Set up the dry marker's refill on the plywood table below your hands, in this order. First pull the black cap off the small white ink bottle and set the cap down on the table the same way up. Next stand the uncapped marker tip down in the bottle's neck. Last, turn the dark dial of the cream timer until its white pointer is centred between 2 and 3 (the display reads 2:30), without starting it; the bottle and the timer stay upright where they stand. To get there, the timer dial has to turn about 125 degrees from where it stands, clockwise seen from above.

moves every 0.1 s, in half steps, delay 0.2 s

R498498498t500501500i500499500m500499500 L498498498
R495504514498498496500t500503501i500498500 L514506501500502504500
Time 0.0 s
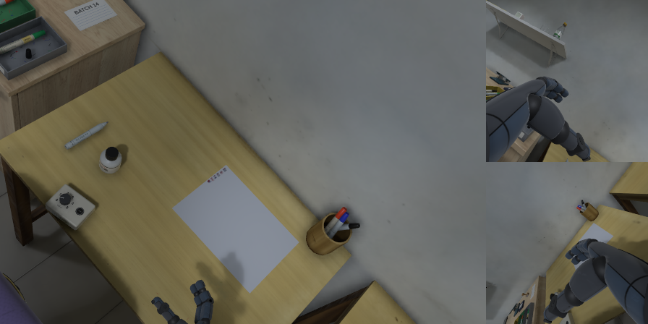C557 R547742308455502589582540541083t517489604i526592607m507592607e523797228 L422738402600509501498533406083t517511604i526408607m507408607e374800332

R488512535496496490500t500508502i500494501m500497500 L538520506498504508500t500499500i500501500m500501500
R481522561497496482500t500502501i500497500m500497500 L562534511495508514500
R476530579495494476500t500501500i500499500m500499500 L577544514493510518500
R474532587493492474500t500503501i500499500m500499500 L585550516493510520500i500501500m500501500
R474534589493492474500t500512502i500493501m500497501 L589552516493510520500t500499501i500502500m500502500
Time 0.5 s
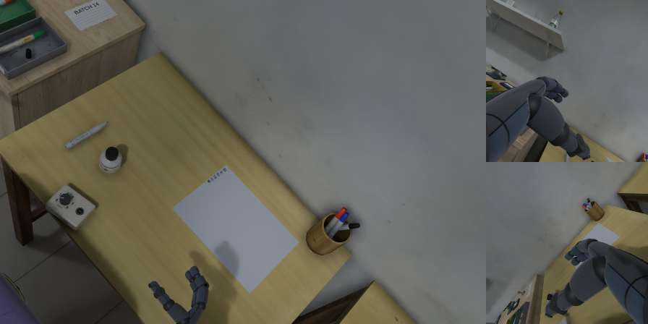C557 R545746318453508588584533542079t517494606i526588607m507588607e522797232 L432744404599517496491530405083t517510604i526409607m507409607e375800333

R472534589493492474500t500503500i500496500m500496500 L589552516493510520500e534502538
R472532589493494474500t500502500i500497500m500499500 L589550516493510520500e540502540
R472532589493494474500t500511501i500490500m500496500e508490544 L589550514493510522500e542498542
R472532591493492474500t500502500i500497500m500499500e526480537 L589552516493510522500t500499500i500501500m500501500
R472534589493492474500t500511500i500491500m500496500e530476539 L589552516493510520500
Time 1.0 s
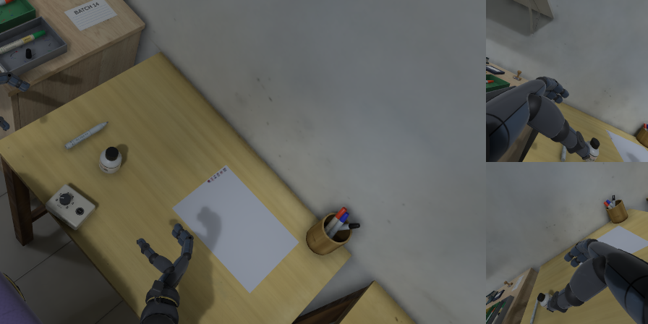C557 R538756342450526583587515547069t517500607i526584607m507584607e522797244 L456759408593534485477521405082t517509605i526411607m507411607e382800342

R474534589493492474500t500495498i500497499m500497499e530474543 L589550516493510520500t500498501i500501500m500501500
R472534589493492474500t500496498i500497499m500497499e532468550 L589550516493510520500i500501500m500501500
R472532589493492474500t500498500i500497500e538458552 L587548514493510520500i500501500m500501500
R472532587495494476500t501514500i500489499m500494500e542450554 L576542512493508518500t500497501i500503501
R474530583495494476500t500501500i500499500m500499500e525452557 L560532509495506514500t499500500i500501500m500501500
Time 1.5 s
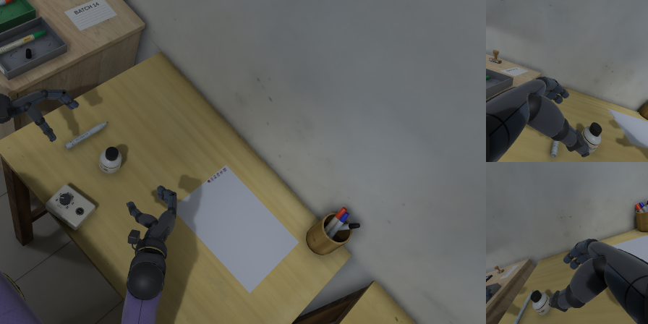C557 R530767367453544576584497554059t517503606i526578606m507578606e529790255 L481774412583549473465509407079t517507606i526412606m507412606e395798354

R479528571495494480500t500508499i500493499m500497500e503466556 L546524506498504510500
R481518555495496484500t499496499i500499500 L534518506498504508500t500501500
R488514539497496488500t500500499i500497500m500498500 L524512503498502506500
R491508530498498490500t500497500i500500501 L516506501
R493508522498498494500 L508502500500500502500
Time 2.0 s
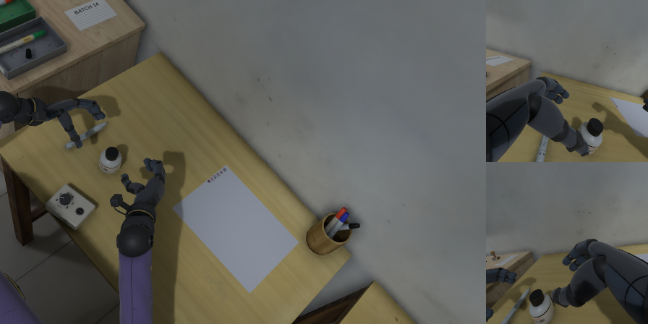C557 R525775386458557571579484559046t517510606i526572606m507572606e533781269 L495783415576557467459501409077t517506606i526413607m507413607e405795360

R493502514498498496500i500501500
R496500508 L500496498
hold
hold
hold
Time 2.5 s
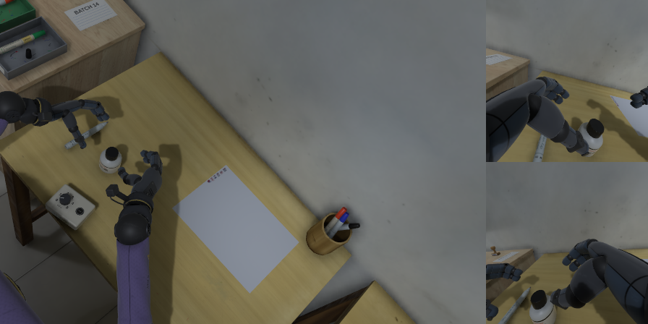C557 R523777391460559570577481561048t517508606i526572606m507572606e531779274 L496784415575558467459500409077t517506606i526413607m507413607e407795361

hold
R500496496
R500494494 L498494496
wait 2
R498500498t500501500i500499500 L500500496i500501500m500501500
R486506501 L509518488t500497500i500503500
R472514507 L521538479t500491502i500507501m500504501
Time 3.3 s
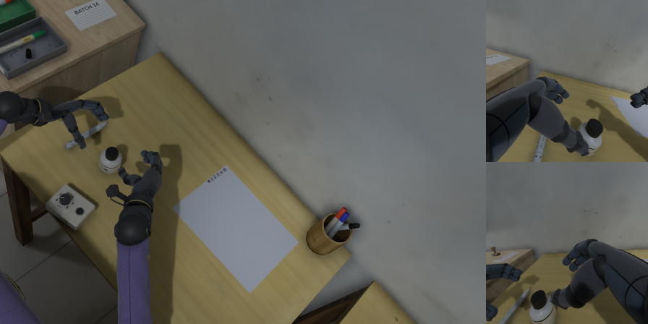C557 R523776391460559570577481560048t517508606i526572606m507572606e532779274 L496783415575557467459500409077t517506606i526413607m507413607e407795361

R470516507t500505500i500497500m500498500 L531552471t500498500i500503500m500501500
R474512505t500501500i500499500m500499500 L535556470t500492501i500507500m500504500e507510478
R482508503 L535546474t500502500i500501500m500500499e498502496
R486504503 L531532479t500494501i500507500m500503500e498496508
L527520485t500502499i500502500m500501500
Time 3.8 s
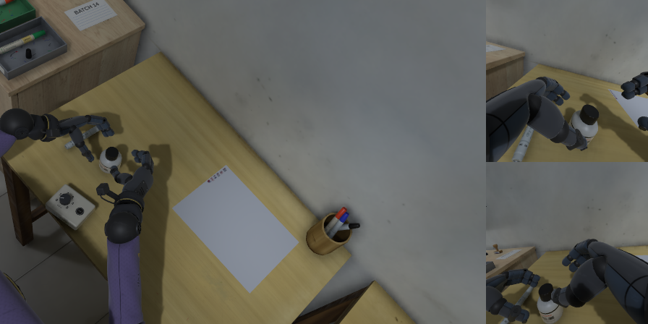C557 R518780393460559570577481560044t517511606i526570606m507570606e527781276 L502794410575558467459500409067t517500607i526417607m507417607e408797355

R498498498 L521514489t500494500i500506500m500503500
L516508491t500503499i500499500m500499500
L510504492t500501500i500503500m500501500
Lt500503499i500498500m500498500
Lt500502499
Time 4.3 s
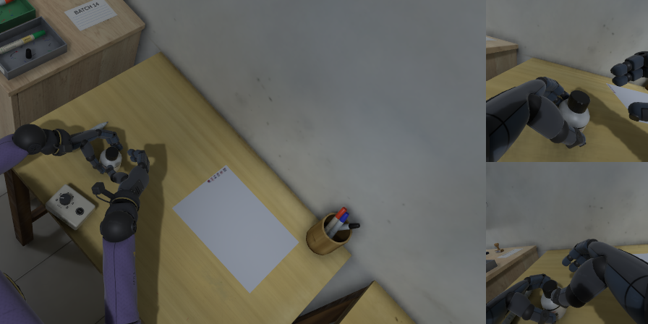C557 R516781393460559570577481560045t517510606i526571606m507571606e526781276 L509801406575558467459500409060t517497607i526422607m507422607e409797355

Lt500499499i500506500m500506500
Lt500491500i500511500m500511500
Lt500490500i500511500m500511500
Lt500490500i500510500m500510500
Lt500499500i500502500m500501500
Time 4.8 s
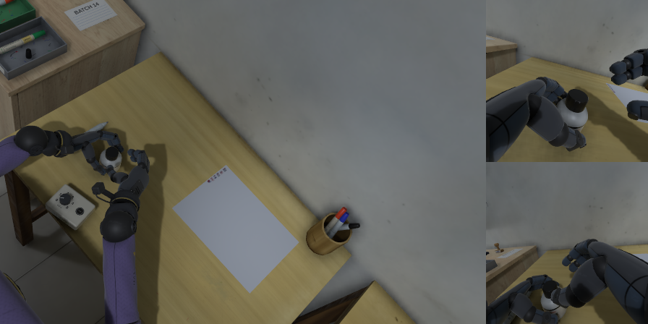C557 R516781393460559570577481560045t517510606i526571606m507571606e526781276 L509801406575558467459500409055t517497606i526426607m507426607e409797355

Lt500489500i500507498m500503499
Lt501480498i500512496m500506498
Lt501476497i500515496m500508498
Lt501476497i500516496m500509498
Li500517496
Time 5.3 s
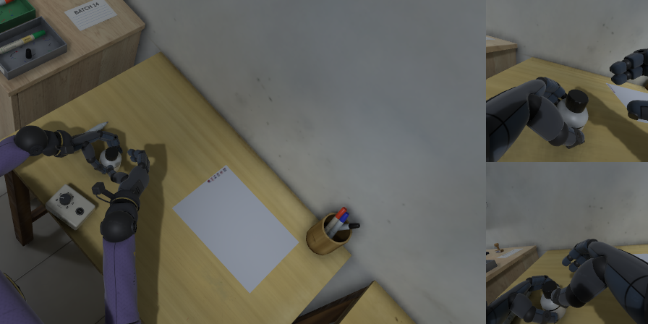C557 R516781393460559570577481560045t517510606i526571606m507571606e526781276 L509801406575558467459500409048t517494606i526430607m507430607e409797355

hold
hold
R489512516t500503500i500498500m500499500
R479528531t500507500i500495500m500497500e485490527
R474532535t500504500i500497500m500498500e489482530
R481526531t500510499i500492499m500496500e493478528
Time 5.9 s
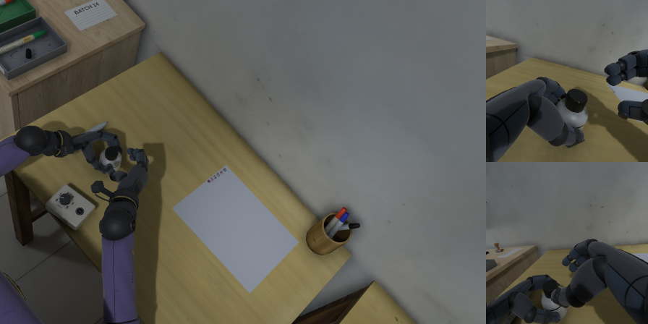C557 R515783396460559570577481561043t517511606i526570606m507570606e525781277 L509801406575558467459500409047t517493606i526430606m507430606e409797355

R483518525t500498500i500501500m500501500e491480526
R487516517i500501500m500501500e493486520
R489510512e495488516
R494506508e497490512
R496500504e500492508
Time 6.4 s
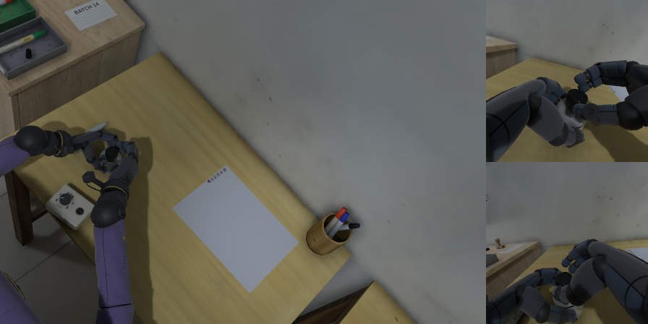C557 R510790403460559570577481560038t517514606i526567606m507567606e522777284 L509801406575558467459500409047t517493606i526430606m507430606e409797355

hold
hold
Rt500506500i500494500m500494500
Rt500513500i500488500m500488500
Ri500488500m500488500
Rt500502500i500499500m500501500
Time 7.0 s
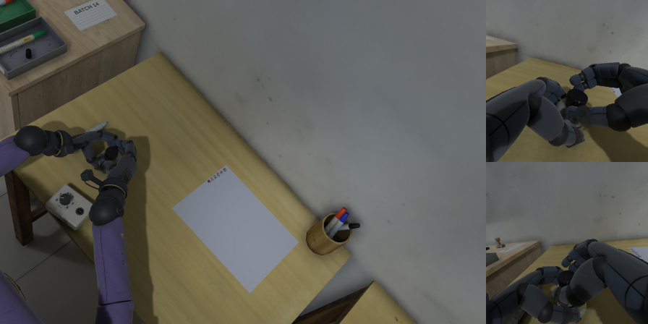C557 R510791404460559570577481560037t517514606i526566606m507566606e522776285 L509801406575558467459500409047t517493606i526430606m507430606e409797355

Rt501510497i500496497m500499498
Rt501519494i500490495m500496497
Rt502521493i500486495m500493498
Rt501519494m500493498
Rt501520494i500485495m500491498
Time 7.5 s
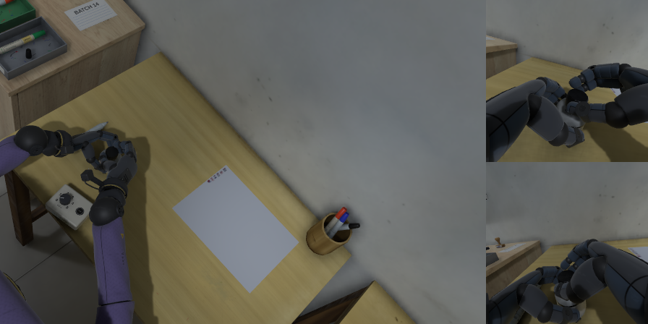C557 R510791404460559570577481560025t517521606i526561606m507561606e522776285 L509801406575558467459500409047t517493606i526430606m507430606e409797355

hold
Ri500485495
hold
R500488498
R500480498e512486505
R498470498e518480507
R498464496e520478507 Lt498477497
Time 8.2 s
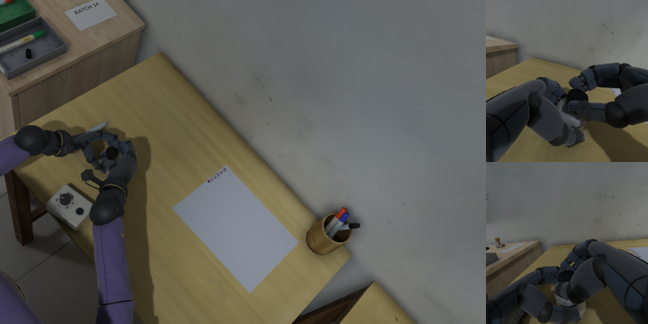C557 R510790404460560570577481560024t518521605i526560606m507560606e522776285 L509801406575557467459500409047t518493606i526430606m507430606e409797355

R500470496e518480505
R500476496t498521493e516482505
R500482498e514482505
R500486498e512484505
hold
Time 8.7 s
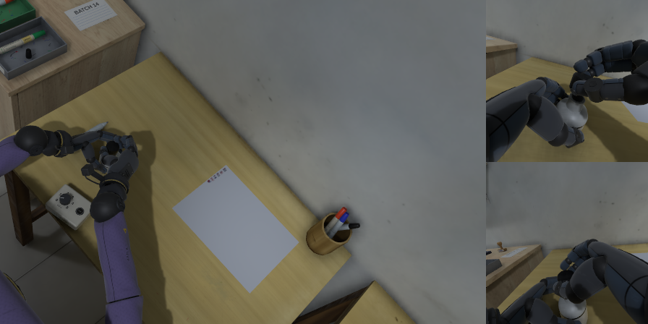C557 R510783404460559570578481560023t520521605i526560606m507560606e527771286 L509801406575558467459500409047t517493606i526430606m507430606e409797355

R500494496
hold
hold
R521500483500504500500
R544506468500508500500
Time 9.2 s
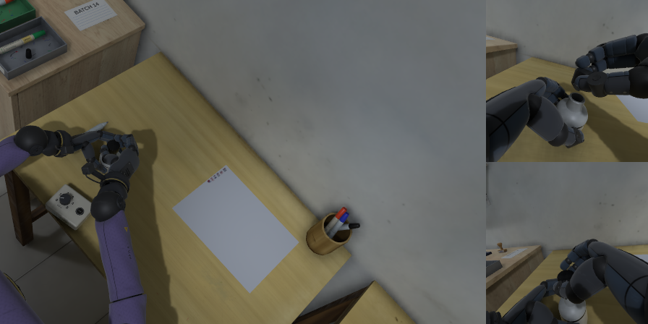C557 R510782404460559570578481560023t520521605i526560606m507560606e529769287 L509801406575558467459500409047t516493606i526430606m507430606e409797355

R560520457500510500500t496521494
R562534453500510500500e526524453
R552554460502510500500e514526459
R535566474502508500500
R521562483500506500500
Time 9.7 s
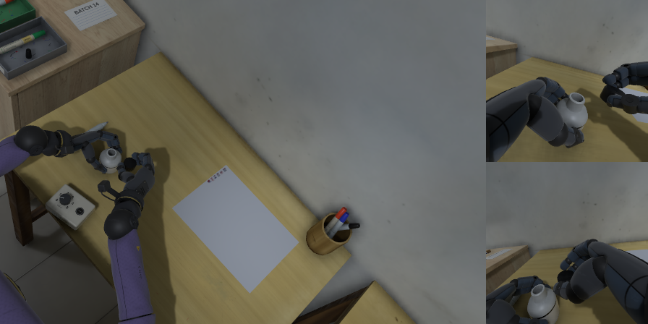C557 R523788395466559573582481554024t518521606i526560606m507560606e534773278 L509801406575558467459500409047t516493606i526430606m507430606e409797355

R513548489
R506534494 Lt501477497m500509499
R500524496
R498516498
R498510498t498517495i500489496m500494498 Lt501482498i500512497m500507499
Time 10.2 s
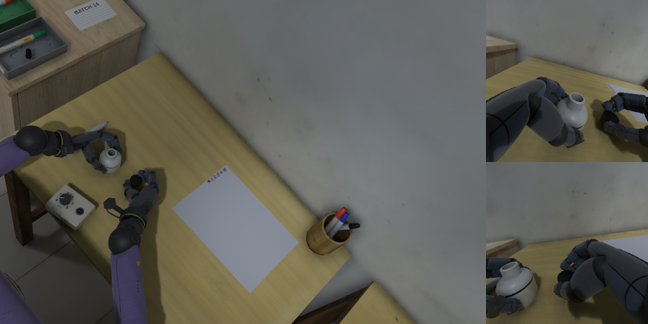C557 R527802392468559574584481551024t518521606i526560606m507560606e531780273 L509801406575558467459500409047t516493606i526430606m507430606e409797355

R500504498t499506499i500496499m500498500 Lt500494500i500504500m500502500
Rt500499500i500501500m500501500 Lt500501500i500499500m500499500
Rt500497500i500503500m500503500 Lt500503500i500497500m500497500
Rt500496500i500505500m500505500 Lt500504500i500495500m500495500
Rt499493500i500505500m500508500 Lt500508500i500491500m500489500
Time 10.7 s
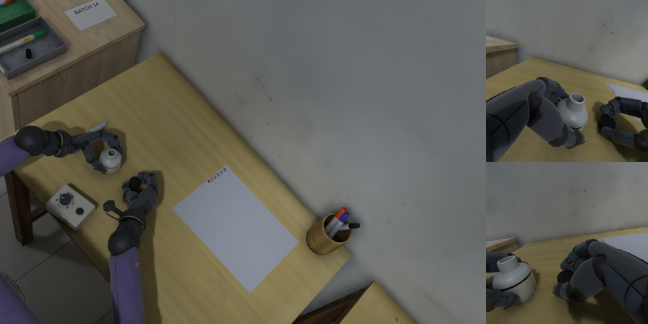C557 R527804392468559574584481551027t518519606i526561606m507561606e530781273 L509801406575558467459500409051t517495606i526429607m507429607e409797355

Rt498493499i500504500m500505500 Lt500505500m500492500
Rt497494499m500502500 Lt500501500
Rt497495499
hold
Rt497497500
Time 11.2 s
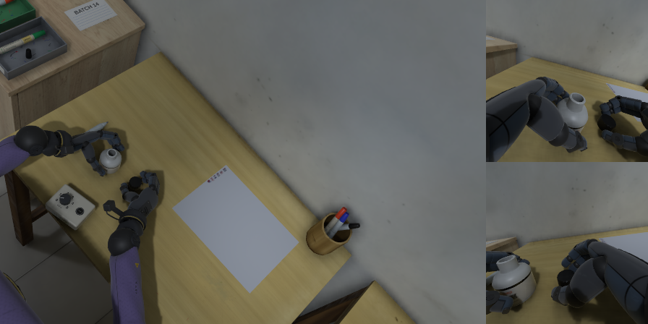C557 R527804392468559574584481551039t518513605i526567606m507567606e530781273 L509801406575558467459500409066t517501606i526420607m507420607e409797355

hold
Rt497498501
Rt496499501
hold
R500496496t496497500i500501500m500501500 L496494500t500501500i500499500m500499500
R505480486 L484478505
R509460474t497495500i500503500m500503500 L467460513t500503500i500497500m500497500
R514442465500500500500t500498500e543482474 L457446516500502500500
R514436461500500502500t502500500e549476472 L455444516504506500500t500500499i500499500m500499500
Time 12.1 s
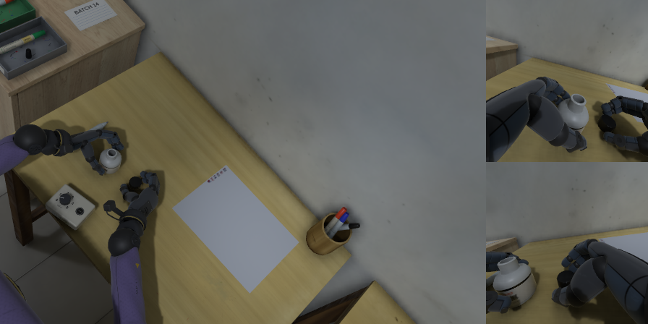C557 R527803391468559574584481551042t515511606i526568606m507568606e531781272 L508799406575558467459500409067t517501606i526419607m507419607e409797355

R514432455498498506500 L463452516512518503500t500499500
R512430449495496512500t502501500 L473468513522532505500t500497500i500503500m500503500
R512430447493496514500t501501500 L486482509528540505500t500494501i500505500
R510434450493496514500 L492492506530542505500t500496500i500504500m500504500
R508446458495498514500 L496494506530542505500t500494500i500504500m500502500
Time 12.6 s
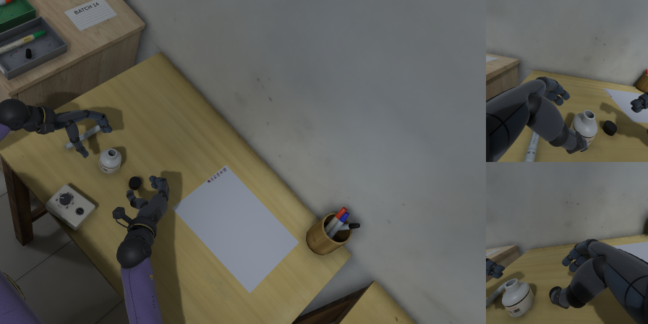C557 R531787380464559573584486552046t516509606i526570606m507570606e544775263 L498788411569562463448507415069t517502606i526418607m507418607e401793365

R505458468496498510500i500499500 L496494504530542505500t500498500m500503500
R503470476496498508500 L496494504530544505500t500495500i500505500m500503500
R505474480498498506500 L494496504530544505500t500499500i500503500m500503500
R503480484500498504500e514484493 L496496504530542505500t500494500i500505500m500502500
R502486490 L496494504532542505500t500498500i500503500m500503500
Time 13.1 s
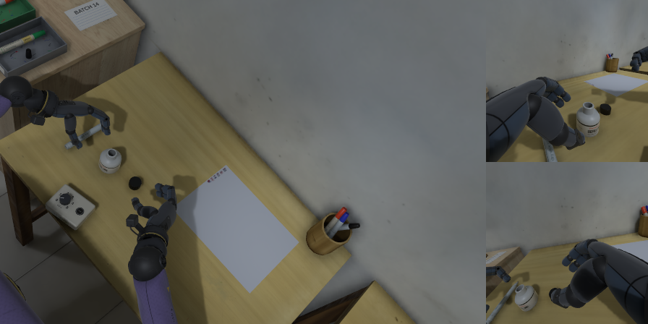C557 R533774370457558569584498554045t516510606i526570606m507570606e551769256 L496787413550576458419523446056t517495606i526423607m507423607e400784377

R498492494500500502500 L496494502532544505500t500496500i500505500
L496494502530544507500t500499500i500503500m500503500
R500498498 L496494502530542507500t500495500i500504500
L494494502530542505500t500498500m500503500
L494496500530542505500t500495499i500505499
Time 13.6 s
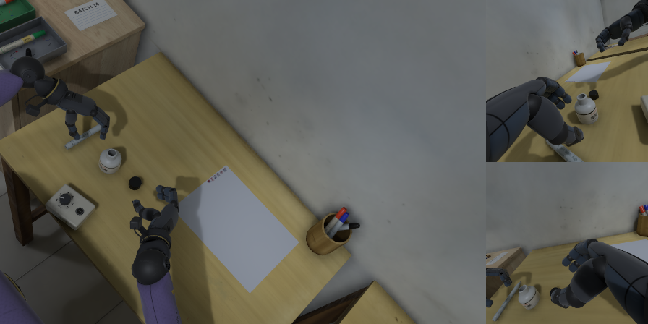C557 R533771368455557569584500555045t516510606i526570606m507570606e553767255 L495787414530589465405528490047t517491606i526428607m507428607e406775384

L496496502532542505500t500498500i500503500m500503500
L496496502532544505500t500494499i500505499m500503499
L494494500530544505500t500499500i500502500m500502500
L494494500528540505500t500494499i500505499m500502499
L494496500528538505500t500501500i500500501m500499500
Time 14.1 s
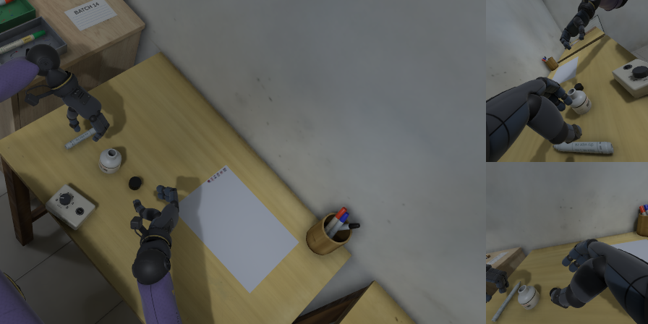C557 R534771368455557569584500555045t516510606i526570606m507570606e553767255 L493787416515598483408520535037t517485606i526433606m507433606e412767389

L496496500524532505500t500495500i500504500m500502500
L496496500518524505500t500502501i500499501m500499501
L496498498512518503500t500496500i500503500m500502500
L496498498510514502500t500502500i500501500m500501500
L498496498508510502500i500501500m500501500
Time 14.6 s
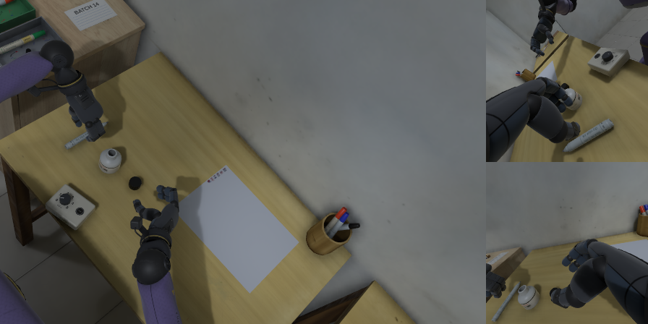C557 R534771368455557569584500555045t516510606i526570606m507570606e553767255 L492786417508600502424505565030t517482605i526436606m507436606e417762391

L498496498504506500500
hold
hold
hold
L496524508502502500500t500497500i500502500m500501500
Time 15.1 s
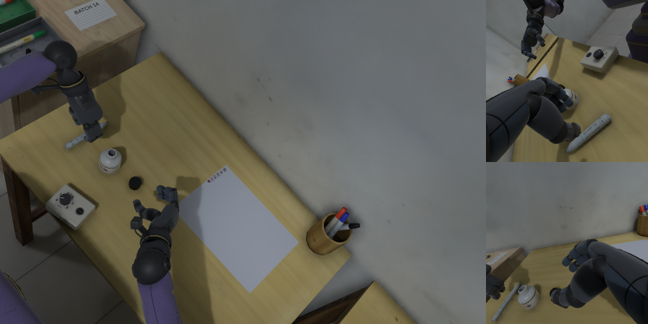C557 R534771368455557569584500555045t516510606i526570606m507570606e553767255 L492786417508599507430500571031t517483606i526436607m507436607e418761392

L493550516t501492499i500505499m500503499
L495560514500502500500t500496500i500503500m500501500
L498552510500502500500t500491498i500507498m500504499
L500538504t500499500i500502500m500501500
L500528502t500502500i500500501m500499500
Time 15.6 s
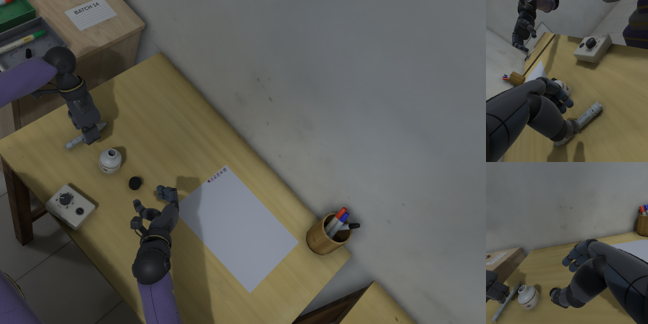C557 R534771368455557569584500555045t516510606i526570606m507570606e553767255 L491797420508599507431500572023t517478605i526439606m507439606e418762391

L500518500t500505501i500498501m500498501
L500512498
hold
hold
L498498498
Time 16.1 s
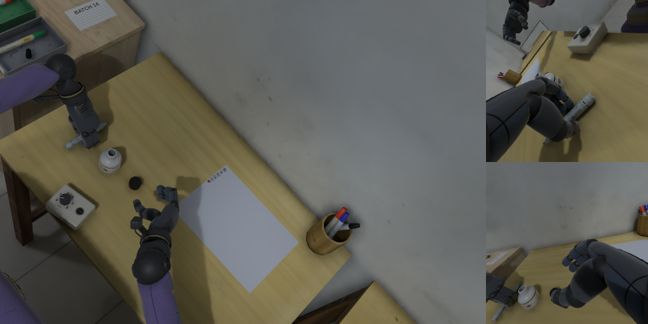C557 R534771368455557569584500555045t516510606i526570606m507570606e553767255 L491804421507599507431500573024t517480605i526440607m507440607e420764389

hold
hold
L498500498
hold
L498502498
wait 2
L498500498t500497500i500502500m500501500
L498498498t500492499i500505499m500502500
Lt501487497i500508498m500505499
L498496498t501484495i500511496m500506498
Lt501487496i500510497m500505499
Li500510497m500504499
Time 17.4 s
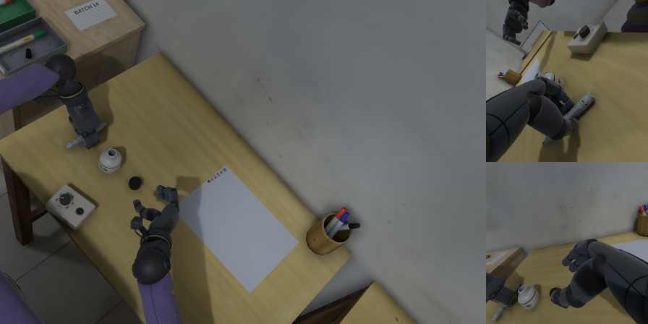C557 R534772368455557569584500555045t516510606i526570606m507570606e553767255 L491804421508599507431500573014t517473604i526443606m507443606e420764389

Lm500504499
Lt501488497m500505499
Lt501487496i500510497
hold
L500492498t501486495i500511496m500506498
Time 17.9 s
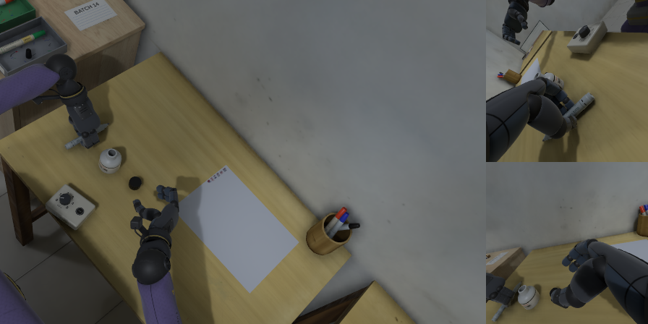C557 R534771368455557569584500555045t516510606i526570606m507570606e553767255 L491804421507599507431500573010t517471604i526445606m507445606e420764389

L500468498
L500438496496498500500
L502418496486488499500
L506414494476478499500
L510436494466470498500
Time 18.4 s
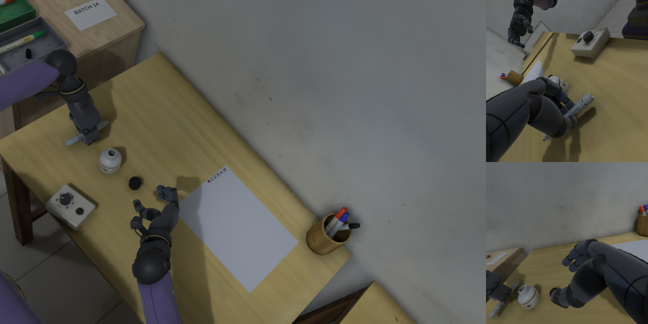C557 R534771368455557569584500555045t516510606i526570606m507570606e553767255 L492797421508600507431500572009t517470605i526446606m507446606e420762390

L514462493460466498500
L514478493458464498500
L512480493458462496500
L510482490458462496500
L510482490458462496500
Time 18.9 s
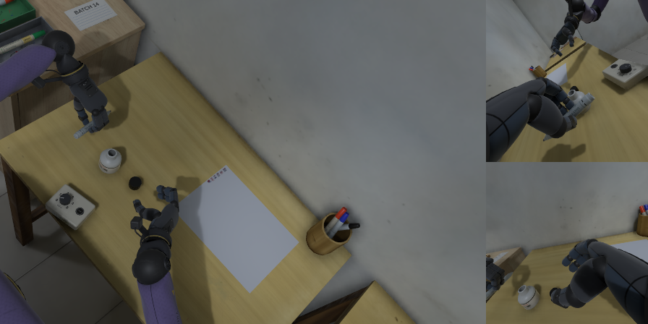C557 R534771368455557569584500555045t516510606i526570606m507570606e553767255 L495783419511597478414520548009t517471605i526446606m507446606e422759391

L512482491458464498500
L512482491458464498500
L512482491458462496500
L510482490460462496500
L511482488458464498500e479532483
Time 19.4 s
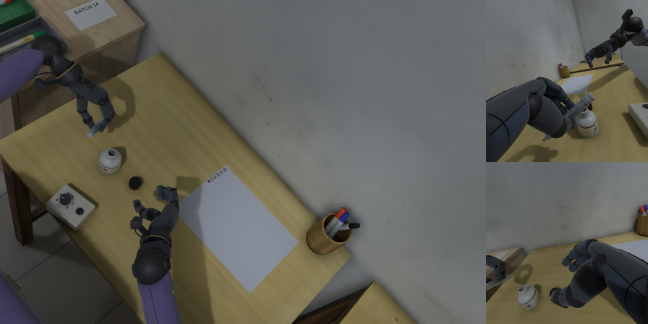C557 R534771368455557569584500555045t516510606i526570606m507570606e553767255 L499779416526582448406533505009t517471605i526446606m507446606e419765389

L513482489458464498500
L511482488458462498500
L511482488458462496500
L511482488458464496500
L513484487458464496500
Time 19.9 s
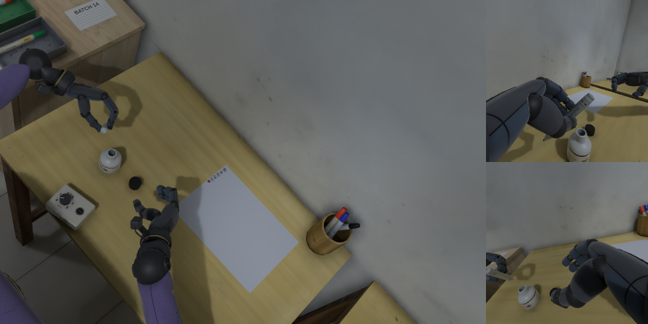C557 R534771368455557569584500555045t516510606i526570606m507570606e553767255 L503774414548558434412527460009t517471605i526446606m507446606e412775383

L513482487458462498500
L513482487458462498500
L511482486458464496500
L511484484460466496500t502486495
L509486486466470498500
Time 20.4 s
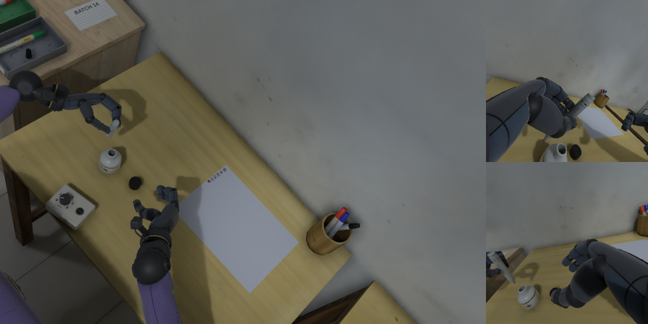C557 R534771368455557569584500555045t516510606i526570606m507570606e553767255 L507769411572531438433507426009t517471605i526446606m507446606e407785375

L508488490472476499500
L506488492478482499500
L504492494484488499500
L500494496490492500500
L500494496494494500500
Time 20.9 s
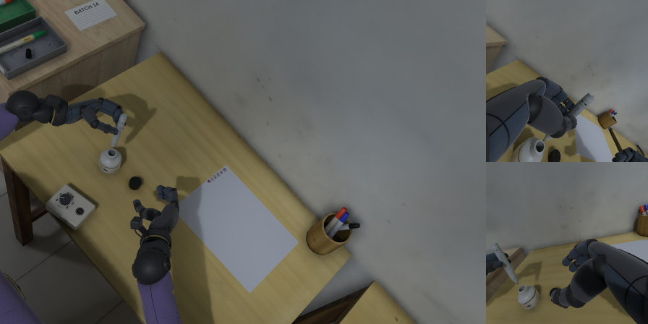C557 R534771368455557569584500555045t516510606i526570606m507570606e553767255 L510766409586513451453484413009t517471605i526446606m507446606e407790368

hold
hold
hold
L500512498498500500500
L498526498496500502500
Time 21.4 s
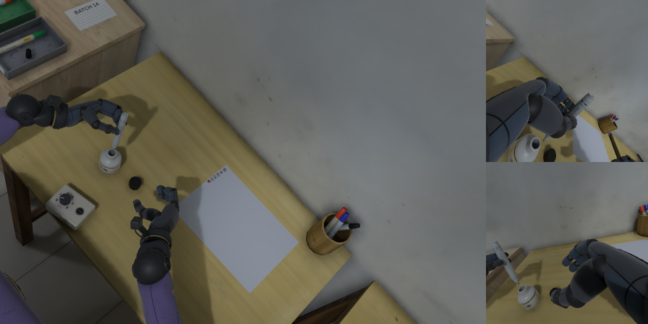C557 R534771368455557569584500555045t516510606i526570606m507570606e553767255 L510765409589511455457479412009t517471605i526446606m507446606e408791367

L498530494
L496526494
L496522494
L496518494
L498514496
